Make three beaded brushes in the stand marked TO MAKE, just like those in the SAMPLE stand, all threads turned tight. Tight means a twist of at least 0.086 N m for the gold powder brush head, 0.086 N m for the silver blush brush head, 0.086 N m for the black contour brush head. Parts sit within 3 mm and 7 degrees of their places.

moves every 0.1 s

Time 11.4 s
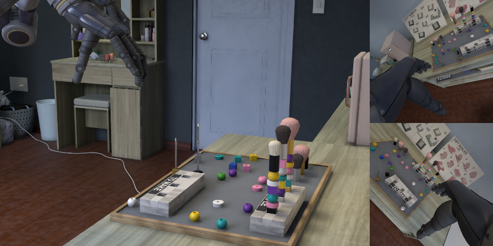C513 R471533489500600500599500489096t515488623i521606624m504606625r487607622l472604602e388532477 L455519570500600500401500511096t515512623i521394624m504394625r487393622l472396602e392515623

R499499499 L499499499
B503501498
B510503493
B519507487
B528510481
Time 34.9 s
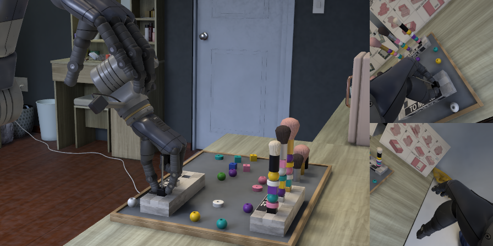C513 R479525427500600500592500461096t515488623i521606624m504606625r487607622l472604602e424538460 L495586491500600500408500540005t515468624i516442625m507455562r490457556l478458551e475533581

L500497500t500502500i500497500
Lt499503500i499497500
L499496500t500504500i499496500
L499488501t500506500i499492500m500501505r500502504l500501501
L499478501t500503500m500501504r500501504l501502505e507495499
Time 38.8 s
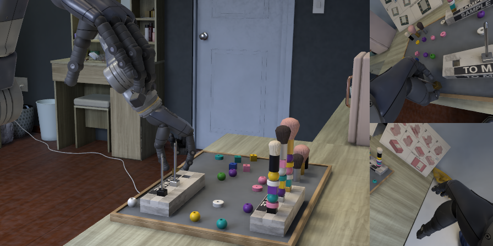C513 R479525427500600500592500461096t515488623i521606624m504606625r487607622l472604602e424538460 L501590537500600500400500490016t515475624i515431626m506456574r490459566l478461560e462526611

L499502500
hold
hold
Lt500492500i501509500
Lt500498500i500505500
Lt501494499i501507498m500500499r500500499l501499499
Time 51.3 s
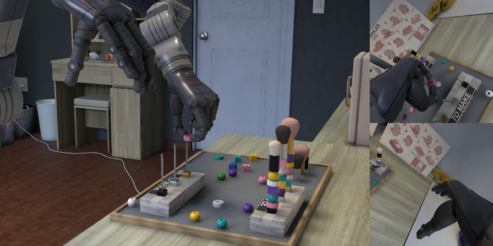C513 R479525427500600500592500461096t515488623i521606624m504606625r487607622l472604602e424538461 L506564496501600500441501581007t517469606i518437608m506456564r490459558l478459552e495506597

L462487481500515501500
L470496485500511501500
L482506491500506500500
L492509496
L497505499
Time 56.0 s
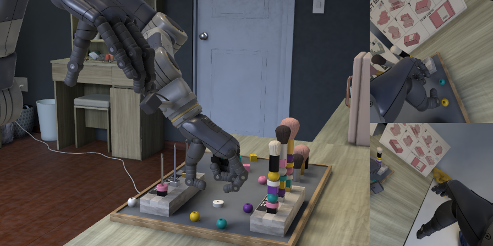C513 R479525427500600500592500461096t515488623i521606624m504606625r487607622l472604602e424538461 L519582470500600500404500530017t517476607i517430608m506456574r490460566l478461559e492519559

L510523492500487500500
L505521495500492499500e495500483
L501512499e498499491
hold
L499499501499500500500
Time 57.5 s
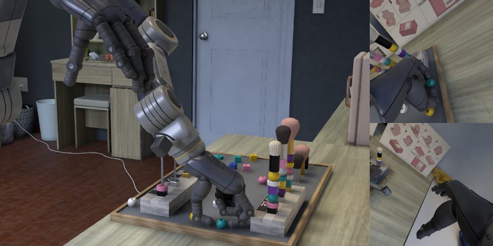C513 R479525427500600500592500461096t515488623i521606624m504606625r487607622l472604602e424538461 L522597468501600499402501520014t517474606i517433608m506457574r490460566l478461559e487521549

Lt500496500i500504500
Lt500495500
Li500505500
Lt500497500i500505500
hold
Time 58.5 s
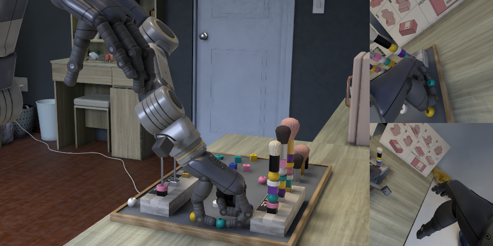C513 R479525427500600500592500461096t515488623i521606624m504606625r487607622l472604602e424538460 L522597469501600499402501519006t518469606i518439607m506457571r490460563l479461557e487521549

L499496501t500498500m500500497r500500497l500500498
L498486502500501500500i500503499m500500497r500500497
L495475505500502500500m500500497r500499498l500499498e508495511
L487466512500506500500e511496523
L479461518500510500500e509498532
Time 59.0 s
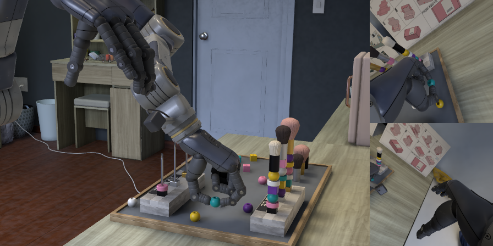C513 R479525426500600500592500461096t515488623i521606624m504606625r487607622l472604602e424538460 L519588471501600499403501524006t518468606i518439608m506457567r490459560l479460554e490520555

L473460523500512501500m500500501e506499536
L470462526501512501500l500500501e504499535
L468465527501512500500e503498533
L467467527500512500500e502497531
L469472526500511500500t500498499i501504499m500499499l500500499e500496527
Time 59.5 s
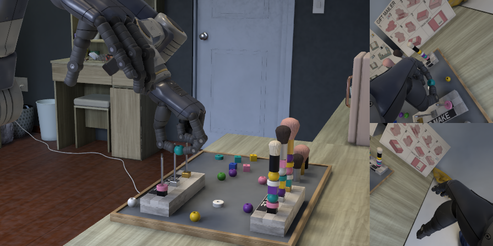C513 R479525427500600500592500461096t515488623i521606624m504606625r487607622l472604602e424538460 L502566485501600499411501546006t518468606i518439608m506457568r490459560l478460555e492520575

L473479523501509501500r499499499e499497522
L481491515501505501500e498499513
L489502508m500500499
Lt500499499
Li500503499
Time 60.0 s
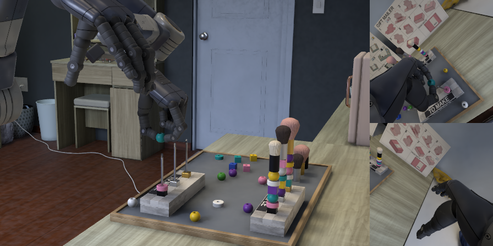C513 R479525427500600500592500461096t515488623i521606624m504606625r487607622l472604602e424538460 L495563491500600500414500552005t518468606i518439608m506456566r490458559l478460554e491520582

Lt500500499m500500501l501500501
L499500501r500500501
L499501501
L499507502
L498514502
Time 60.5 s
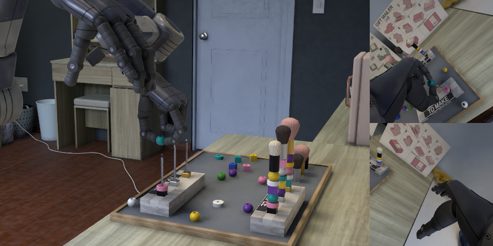C513 R479525427500600500592500461096t515488623i521606624m504606625r487607622l472604602e424538460 L495565491500600500414500552006t518469606i518440608m506456567r490458560l479460555e490520582

L498514502
L499512501
L500513501
L499516500
L499523500e497503501
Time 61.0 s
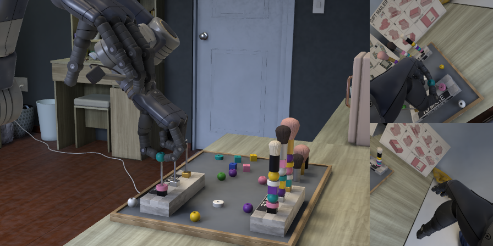C513 R479525427500600500592500461096t515488623i521606624m504606625r487607622l472604602e424538460 L495574491500600500414500552006t518469606i518440608m506456567r490458560l479460555e488522583

L499529501e496504500
L499527501
L499520500
L499510500
hold
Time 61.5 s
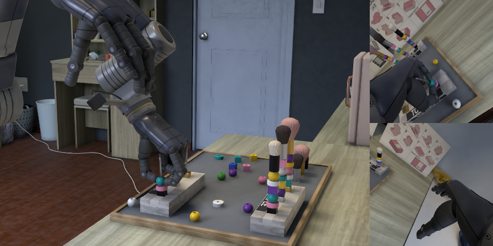C513 R479525427500600500592500461096t515488623i521606624m504606625r487607622l472604602e424538460 L495585491500600500414500552006t518469606i518440608m506456567r490458560l479460555e485525583

hold
hold
Le487510503
Le471521506
Le464525505
Le462523502
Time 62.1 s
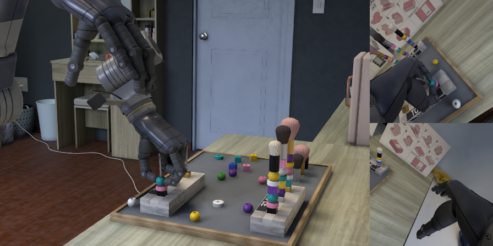C513 R479525427500600500592500461096t515488623i521606624m504606625r487607622l472604602e424538461 L495585491500600500414500552006t518469606i518440608m506456567r490458560l479460555e475532585

Le461521499
L499500501e460519496
Le460517493
Le460514491
Le460512488
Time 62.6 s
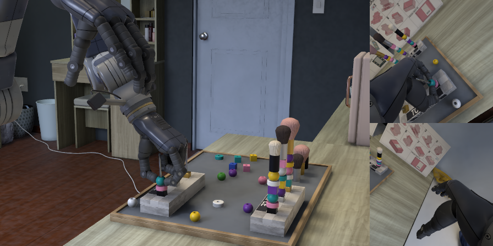C513 R479525427500600500592500461096t515488623i521606624m504606625r487607622l472604602e424538460 L495585491500600500414500552006t518469606i518440608m506456567r490458560l479460555e453542582

Le460509485
Le461507483
Lt500499500i501503498e467504484
Li500501499e481502490
L499499501t500501500i500499500
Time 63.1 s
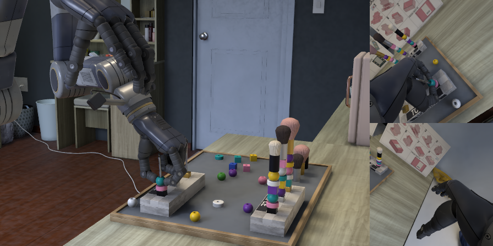C513 R479525427500600500592500461096t515488623i521606624m504606625r487607622l472604602e424538460 L495585491500600500414500552006t518469606i518440608m506456567r490458560l479460555e436545574

L499498501t500502499i500498500
Lt500504501i500497500
L499498500t499504500i499496500
L499497501t499504500i499494500m500500502r500500502l500500502e489500493
L498491502m500501504r500501503e507500503
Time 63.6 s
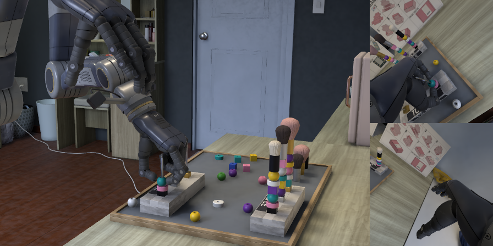C513 R479525427500600500592500461096t515488623i521606624m504606625r487607622l472604602e424538460 L495584491500600500414500552013t517473606i518435608m506456568r490458561l479460555e433545572

L499481502t500501500m500501505r500502503e529499512
L500471502m500500504r500501503l500500502
L501465503m500500503
L507469514500504500500r500500502e502499500
L515477528500510500500e468503492
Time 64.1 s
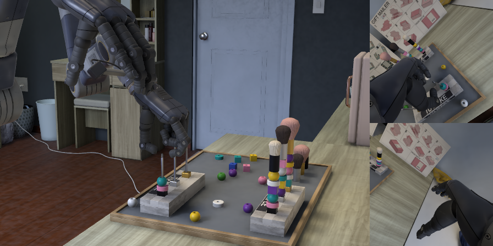C513 R480525427500600500592500461096t515488623i521606624m504606625r487607622l472604602e424538460 L496570494500600500416500554016t517475606i517431608m506457574r490460565l478460558e444544576

L520487538500513500500l501501501e452502481
L523495542500515500500e464500479
L524502544500516500500
L527505545500517499500
L527508545501517499500
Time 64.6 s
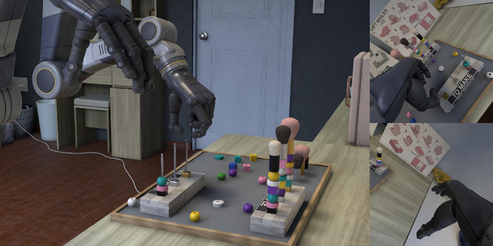C513 R479525427500600500592500461096t515488623i521606624m504606625r487607622l472604602e424538461 L508567513499600499431500572016t517475606i517431608m506457574r490460566l479461559e430545569

L526509545501517500500
L525509545500517500500
L525510545500516500500
L524512544500516500500e531491535
L524514543500517500500
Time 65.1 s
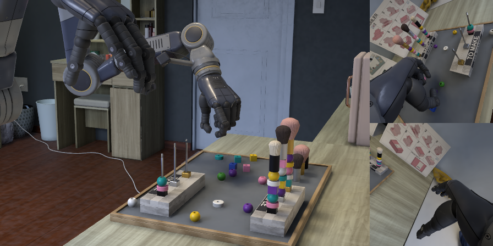C513 R479525427500600500592500461096t515488623i521606624m504606625r487607622l472604602e424538461 L524573540500600500460500591016t517475606i517431608m506457574r490460566l479461559e445543584

L524516542500517500500
L525516541500516500500
L524518540500516499500
L522520538500516499500
L516521530500511500500
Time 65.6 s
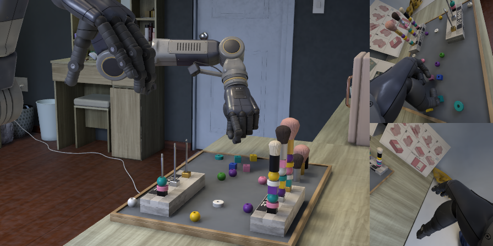C513 R480525427500600500592500461096t515488623i521606624m504606625r487607622l472604602e424538461 L536582561500600500486500599016t517475606i517431608m506457574r490460566l479461559e463534598

L509520518500505500500
L503515508
hold
hold
hold
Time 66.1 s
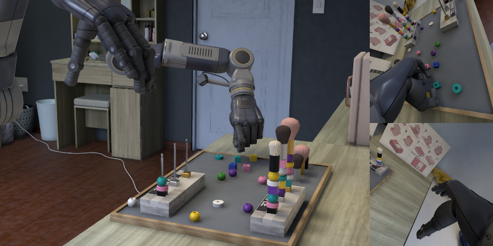C513 R479525427500600500592500461096t515488623i521606624m504606625r487607622l472604602e424538461 L540590568500600500494500600016t517475606i517431608m506457574r490460566l479461559e467531599

L499501499
L499508499500502500500
L500516500500504500500
L500517500
L499514499
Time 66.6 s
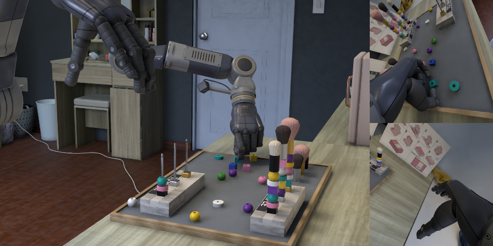C513 R480525427500600500592500461096t515488623i521606624m504606625r487607622l472604602e424538461 L540595568499600500497500600016t517475606i517431608m506457574r490460566l479461559e469531598

L499508499500501499500
hold
hold
Lt500496500i500504500
Lt500490500i501509500
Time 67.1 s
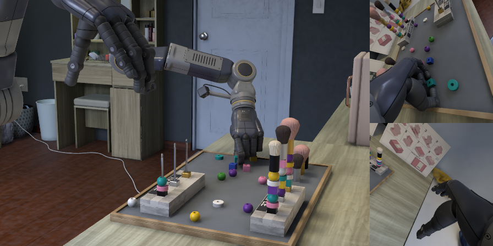C513 R479525427500600500592500461096t515488623i521606624m504606625r487607622l472604602e424538461 L540597568500600500498500600013t517473606i517433608m506457574r490460566l479461559e469531597

Lt500497499i500503499m500500499r500500499
Lt501498499i501502499m500500497r500500497l500500497
Lt501499499i501501499m500500497
Li500502499m500500497r500500497
Lt500497501i500504501m500500503r500500502l500500503
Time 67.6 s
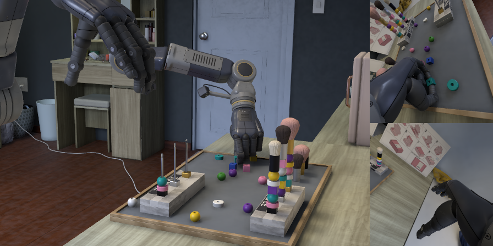C513 R479525427500600500592500461096t515488623i521606624m504606625r487607622l472604602e424538461 L540597568500600500498500600005t518468605i518438607m506457571r490460563l479461556e469531597

Lt500497501i500504501
Lt499500500i500501500m500500503
Lt500498498i500501498m500499498r500499499l501500499
Lm500500497r500500497l501500497
L499498500t501496499i501503499m500500497
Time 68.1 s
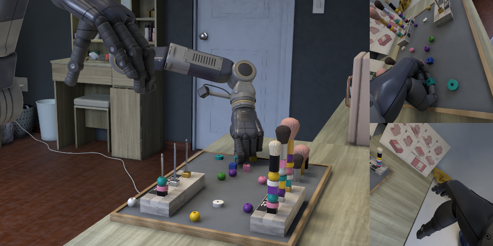C513 R479525427500600500592500461096t515488623i521606624m504606625r487607622l472604602e424538461 L540597568500600500498500600004t518467605i518439607m506456572r490460563l479461557e469531597

L498495500m500500497r500500497l500500497
L497487498500499500500m500500497r500500497
L496479495500498500500m500500497l500500498e494501505
L492476489500492500500t500497499i500504498m500500497r500499498l500499498e484506503
L487476484500485500500
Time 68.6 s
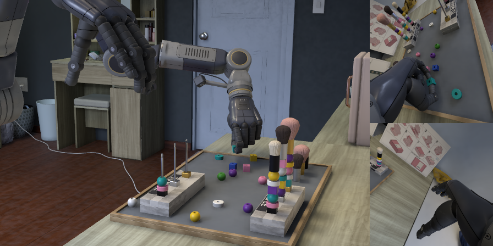C513 R480525427500600500592500461096t515488623i521606624m504606625r487607622l472604602e424538461 L538589564500600500489500599004t518466606i518439608m506456567r490460560l478460554e465532599

L485478480500482500500
L484479478500482500500m500499499r500499499l500499499
L484480477500482500500
L484481477500482500500
L484482477500482500500
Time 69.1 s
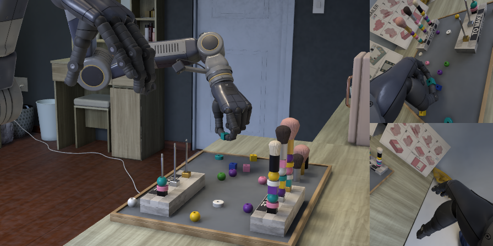C513 R479525427500600500592500461096t515488623i521606624m504606625r487607622l472604602e424538461 L530578552500600500456500590004t518466606i518439608m506455566r490459559l478459553e449541590

L483483477500482501500
L483483477500482501500
L483484476500482500500
L482484476500482500500
L482485476500482500500
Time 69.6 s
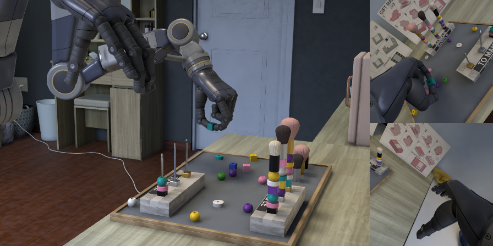C513 R479525427500600500592500461096t515488623i521606624m504606625r487607622l472604602e424538461 L522570541500600500431500572004t518466606i518439608m506455566r490459559l478459553e435545574

L482486476500482500500
L482487475500482500500
L482487475501482500500
L482489476501482500500e484497487
L482492475500482500500e484497487
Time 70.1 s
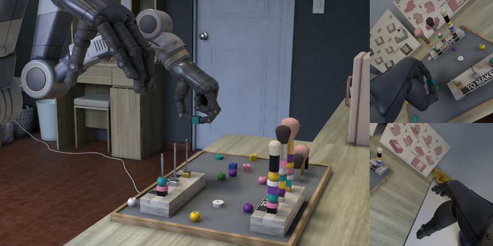C513 R479525427500600500592500461096t515488623i521606624m504606625r487607622l472604602e424538461 L512562526500600500409500542004t518466606i518439608m506455566r490459559l478459553e424544563

L483495476500483500500
L487502483500489500500
L492510491
L496509497
hold
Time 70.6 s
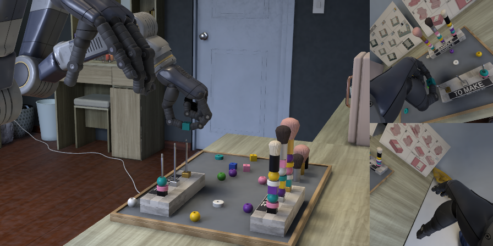C513 R479525427500600500592500461096t515488623i521606624m504606625r487607622l472604602e424538461 L507564519500600500404500529004t518466606i518439608m506455566r490459559l478459553e417542558

hold
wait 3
L499500502
hold
L499499501
hold
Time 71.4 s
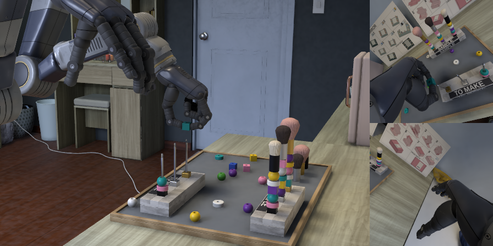C513 R479525427500600500592500461096t515488623i521606624m504606625r487607622l472604602e424538461 L507564519500600500404500530004t518466606i518439608m506455566r490459559l478459553e417542558

hold
L499507501
L499513501
L499513501
L499510501
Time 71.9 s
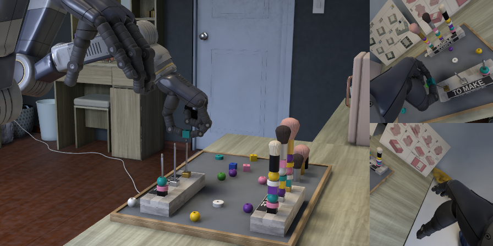C513 R479525427500600500592500461096t515488623i521606624m504606625r487607622l472604602e424538461 L507569519500600500404500530004t518466606i518439608m506455566r490459559l478459553e415541557

L499510501
L499511501
L499517500
L499524500
L499528501500501499500
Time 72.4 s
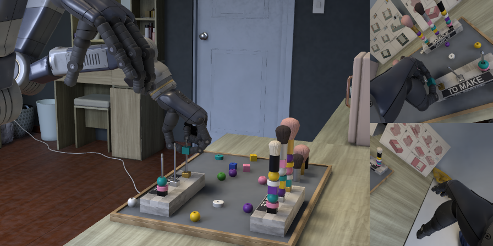C513 R479525427500600500592500461096t515488623i521606624m504606625r487607622l472604602e424538461 L507579519500600500405500530004t518466606i518439608m506455566r490459559l478459553e411540556

L499528501e493497495
L499522501
L499515502
L498508501
hold
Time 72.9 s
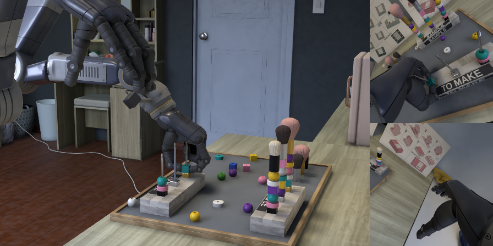C513 R479525427500600500592500461096t515488623i521606624m504606625r487607622l472604602e424538460 L507588519500600500405501530004t518466606i518439607m506455566r490459559l478459553e409539554

hold
hold
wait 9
L500499500t500498499i501503499
Lt500499500i500501500
L499499501t500501500i500499500
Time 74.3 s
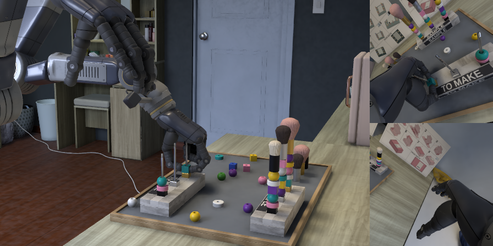C513 R479525427500600500592500461096t515488623i521606624m504606625r487607622l472604602e424538460 L507588519500600500405500530004t518467606i518439608m506455566r490459559l478459553e409539555

L499498501t500503501i499498500
Lt500504500i499496499
L500496501t500505500i500495500
L500487501t499507500i499493500m500501504r500501503l500500502
L499476501t499506500m500500506r500501504
